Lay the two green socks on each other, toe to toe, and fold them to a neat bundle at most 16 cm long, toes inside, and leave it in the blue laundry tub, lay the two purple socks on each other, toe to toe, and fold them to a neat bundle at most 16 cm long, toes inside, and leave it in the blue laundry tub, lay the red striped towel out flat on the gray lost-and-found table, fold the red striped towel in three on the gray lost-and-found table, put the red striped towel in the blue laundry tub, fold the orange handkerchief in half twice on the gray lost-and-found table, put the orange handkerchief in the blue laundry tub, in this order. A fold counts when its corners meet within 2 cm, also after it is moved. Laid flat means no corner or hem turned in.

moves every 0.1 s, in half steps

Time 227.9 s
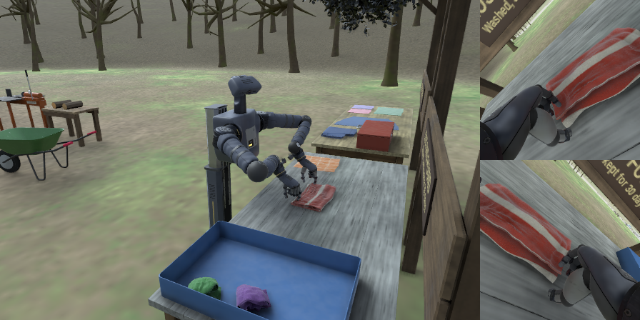C521 R565699630502600499585497448032t515514624i515579625m507544574r490540566l479539559e516636569 L599699681503600499415503552032t515485624i515421626m506457574r490460566l479461560e606630767

R510468493496500495500 L508468494496502495500
R526470485494502492500 L522470484494502492500
R534476479493502490500 L528476479493502490500
R529482481494502492500 L525482483496502491500e505488496
R519488488 L517488488498500494500
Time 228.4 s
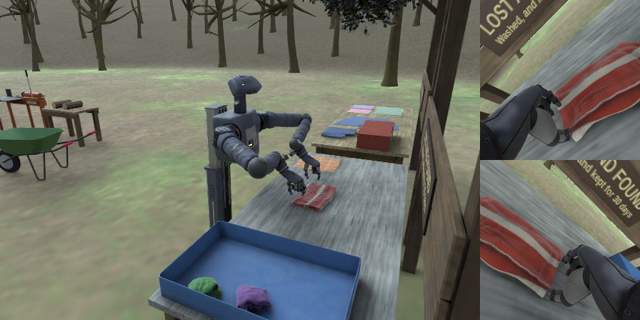C521 R572692626510599494584488447032t515514624i515579625m507544574r490540566l479539559e517632568 L604692678510599494416511553032t515485624i515421626m506457574r490460566l479461560e606626768

R508494494499500498500
L502498499
hold
hold
R500504500t500506500i500492500 L500504500t500494500i500505500
R501506502502500504500i500490500 L498506501501500502500
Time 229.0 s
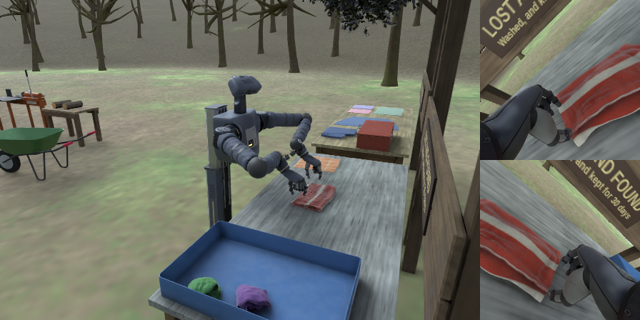C521 R573691625510599493584488447030t515515624i515577625m507544574r490540566l479539559e517631568 L605691677511599494416512552030t515485624i515422626m506457574r490460566l479461560e606626767

R499510503504498505500i500496500 L497510499502500506500i500506500
R498512501505498507500t500504500i500496500 L497512499505498507500t500496500i500506500
R498514501505500507500t500503500e500496500 L497514499506498508500t500496500i500505500
R498514501505500507500t500503500 L497514499506500508500
R501514502503498507500i500498500 L497514499503500507500t500497500i500505499m500500499
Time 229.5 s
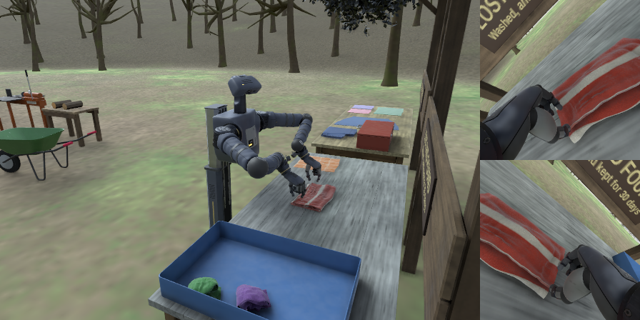C521 R572695626505600498585495448019t515522624i515569625m507544574r490540566l479539559e516631568 L605695677504600498415505552019t515477624i515430626m506457574r490460566l479461560e607626765

R501516502503498507500t500512498i501489498m500500498r500501498l500500498 L496516500503498507500t501490498i501512497m500500497r500500498l500500498
R499520503t500503500i500498500m499500500r500500499l500499500 L497520499t500498499i500503499m500499500r500500499l500500499
R498524501503500503500t501510498i501491498m500500498r500500498l500500499 L500524500503500501500t499501501i499497501m500500501r500500501l500501500
R499522498501500502500t500495501i499506501m500500501r500500501l500500501 L500522500t499505501r500500501l500500501
R501516497t499500501i499500501m500500501 L500516500t500499501i500501501
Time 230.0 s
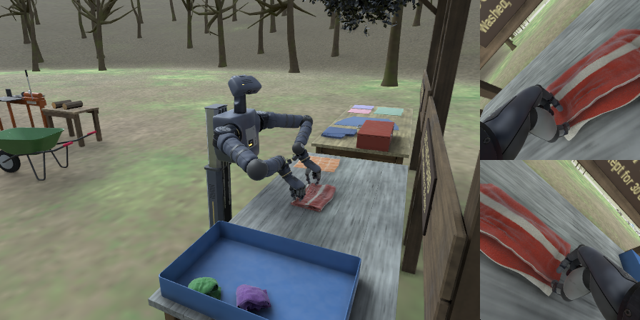C521 R572700626500600500586500448007t516530623i516562624m506544572r490540565l478539559e516634568 L604700677501600500414500552015t515475624i515432625m506456574r490460566l478461559e607629764

Rt499500501i499500501 L502508499t500494500i500505500
R502502499t500504500 L504502498i500506500
R504500498t500505500i500495500 L503498497t500494500i500506500
R506500498t500505500 L503498497t500495500i500506500
R505500496i501496500 L506500498t500495500i501506500
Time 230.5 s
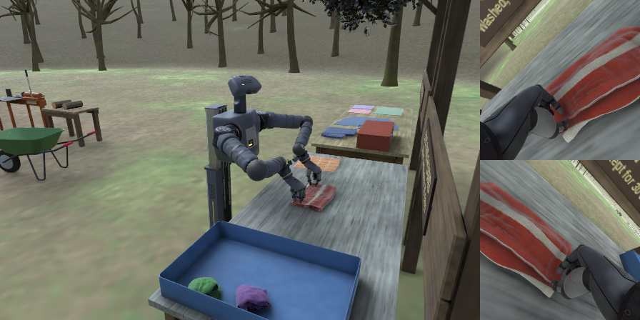C521 R573701626500600499586499448004t515533624i515560625m506544574r490540566l478539559e516634568 L605701676501600500414501552004t515468625i515440626m506457574r490460566l478461560e607630763

R505498496t500504500i501495500 L506500498t500495500i501506500
R506498498t500504500 L505500496t500495500i501506500
R506500498t500504500i500495500 L505500496t500495500i501506500
R505500496t500504500i500495500 L506500498t500495500i501506499
R503500497t500504500i500495500 L506500498t500495500i501507498
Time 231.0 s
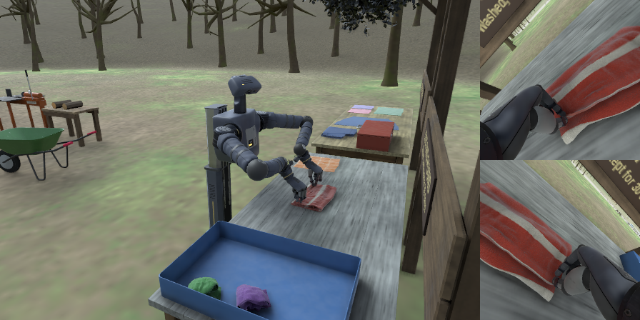C521 R574701625500600499586499448000t515538624i516555626m506544574r490540566l478539559e516634568 L606701675501600500414501552000t515461625i517447626m506457574r490460566l478461560e607629763

R504500498t500504500i501495499 L504500498t499494500
R504500498t500505500i501494498 L504500498t499493499
Rt500506500 Lt500493499i500502500
Rt500508499 L500498500t502482493i502516494m500500499r500500499l501500499
R500492500i500497499 L498492501t505469484i506530484m500500497r500500497l501500497e502490499
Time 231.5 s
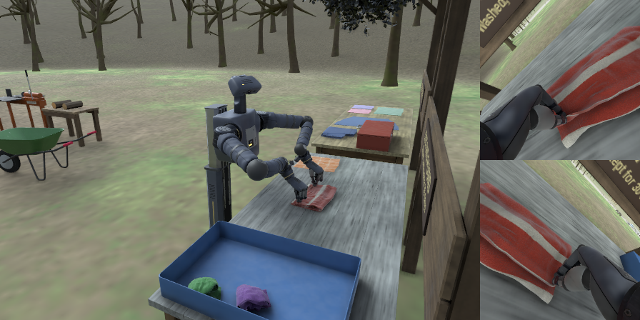C521 R575701624500600499586499448000t515539626i517549625m506544574r490540566l478539559e516634568 L607701675501600500414501552000t514459626i519450625m506457574r490460566l479461559e608629763

R500484500t501515494i502488495m500500499r500500499l501500499 L500484500t506456476i507539473e503484501
R500480500t503527488i505475488m500500497r500500497l501500497 L500482500i505537474m500500497r500500497l501500497
R500482500t505539478i508464477 L500482500t511467482i506527480m500500497r500500497l501500498
R500490500t506542476i508464475m500500497r500500497l501500497 L500488500i505520485m500500497r500500497l500500498
Rm500500497r500500497l501500498 Lt512471484m500500497r500500497l500500498
